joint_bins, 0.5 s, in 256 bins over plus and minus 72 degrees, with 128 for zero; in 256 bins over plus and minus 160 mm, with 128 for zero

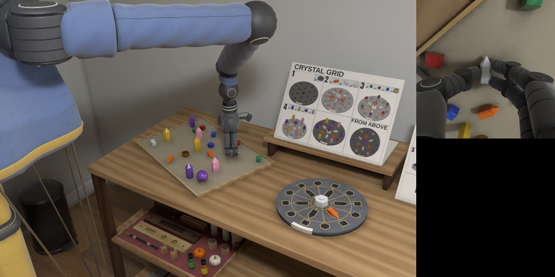R joints 85 26 -123 85 -55 -2 -68, 787 -171 32, 0 -1 -100, -79 -61 1, 14, tips 0 -19 176, 15 17 178, -15 17 178. Torso joints 904. Base. Camera -411 -1238 981, 62 62 -48, 68 -73 -7

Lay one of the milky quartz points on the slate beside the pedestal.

131 131 129 132 125 128 129 0 128 128 128 128 128 128 128 128 128 128 128 128 128
